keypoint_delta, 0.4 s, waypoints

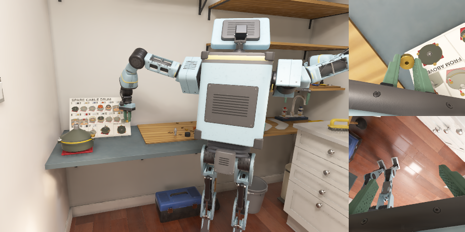R 787 242 1369, 0 100 0, 93 0 -38, 110. L -326 428 1505, 0 100 -1, -90 1 43, 23. Base. Camera 1359, 1 25 97, 100 -3 0

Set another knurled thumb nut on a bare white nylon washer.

R500500500 L399493490505499486490500510 B500500500
